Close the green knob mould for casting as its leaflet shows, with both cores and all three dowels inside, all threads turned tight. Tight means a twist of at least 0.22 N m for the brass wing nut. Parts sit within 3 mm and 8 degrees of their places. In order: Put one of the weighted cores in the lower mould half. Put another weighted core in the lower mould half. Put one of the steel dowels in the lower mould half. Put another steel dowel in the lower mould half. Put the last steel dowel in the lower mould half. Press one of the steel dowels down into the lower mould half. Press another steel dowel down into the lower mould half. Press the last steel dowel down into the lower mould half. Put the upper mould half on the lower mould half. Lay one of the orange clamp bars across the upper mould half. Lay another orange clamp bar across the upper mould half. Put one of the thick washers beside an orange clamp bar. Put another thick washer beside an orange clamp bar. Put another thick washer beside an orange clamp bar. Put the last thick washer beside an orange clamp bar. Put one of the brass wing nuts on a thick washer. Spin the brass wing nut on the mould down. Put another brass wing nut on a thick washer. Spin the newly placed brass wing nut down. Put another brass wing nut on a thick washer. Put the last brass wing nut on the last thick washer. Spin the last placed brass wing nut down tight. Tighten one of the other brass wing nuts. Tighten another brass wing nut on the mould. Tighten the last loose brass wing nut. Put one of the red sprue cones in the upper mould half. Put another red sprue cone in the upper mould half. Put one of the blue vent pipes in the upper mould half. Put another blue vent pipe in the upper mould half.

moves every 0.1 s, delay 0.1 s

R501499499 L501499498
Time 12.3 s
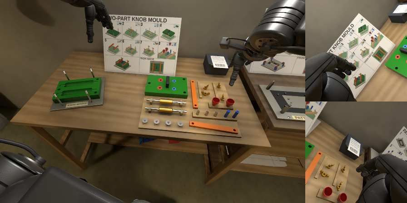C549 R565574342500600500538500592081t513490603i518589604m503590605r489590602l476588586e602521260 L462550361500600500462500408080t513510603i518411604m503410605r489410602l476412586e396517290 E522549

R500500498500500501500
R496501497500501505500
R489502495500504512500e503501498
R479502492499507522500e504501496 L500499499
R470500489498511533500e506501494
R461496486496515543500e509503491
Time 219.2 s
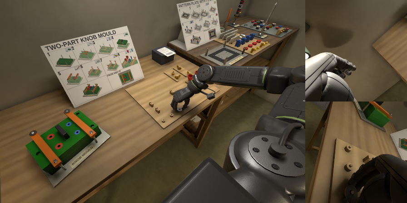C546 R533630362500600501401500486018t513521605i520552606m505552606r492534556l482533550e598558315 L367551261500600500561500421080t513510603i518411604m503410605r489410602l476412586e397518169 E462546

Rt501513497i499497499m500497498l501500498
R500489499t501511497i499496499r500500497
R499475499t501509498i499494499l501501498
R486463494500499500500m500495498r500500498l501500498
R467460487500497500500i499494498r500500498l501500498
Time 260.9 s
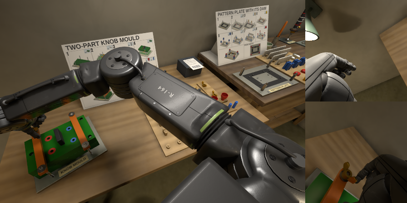C546 R400611320500600500445500584023t513515604i513565605m506537561r492534554l482532549e486552321 L368551261500600500561500421080t513510603i518411604m503410605r489410602l476412586e398518169 E462546

R525468511500494500500t499497500
R545474522500492500500
R562486531500491500500t500499500
R573498537499490500500e575492542
R578504538499490500500e579496536
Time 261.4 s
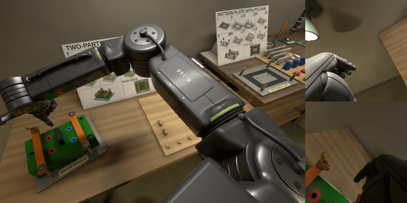C546 R415601328500600501438499578026t512513604i513567605m506537563r492534555l482532550e498542330 L368551261500600500561500421080t513510603i518411604m503410605r489410602l476412586e398518169 E462546

R579506537499490500500
R579507537500490499500
R579507538500490499500
R579508538500490499500
R579508538500490499500
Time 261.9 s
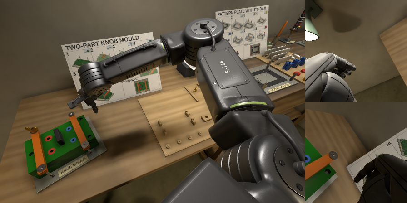C546 R447604343500600500427499568026t513513604i513567605m506537563r492534555l482532550e534543341 L368551261500600500561500421080t513510603i518411604m503410605r489410602l476412586e397518169 E462546

R579508538500490499500
R578508538500490500500
R577507537500490500500
R577508537500490500500e567512470
R577508537500490499500
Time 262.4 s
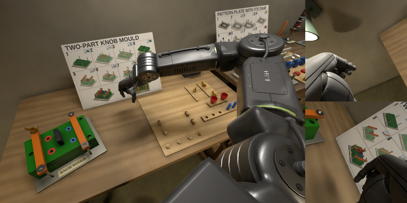C546 R479607359499600500418499557026t513513604i513567605m506537563r492534555l482532550e569549336 L368551261500600500561500421080t513510603i518411604m503410605r489410602l476412586e397518169 E462546

R577507537500490499500
R577507537500490499500
R577507538500490500500
R577507537500490500500
R577507537501490500500
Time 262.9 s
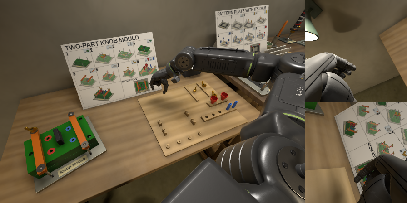C546 R508610373500600500411500546026t513513604i513567605m506537563r492534555l482532550e591555323 L367550261500600500561500421080t513510603i518411604m503410605r489410602l476412586e397518169 E462546

R577507537501490499500
R577507537501490499500
R575508536501489499500
R570510533501489499500
R561514529500489499500
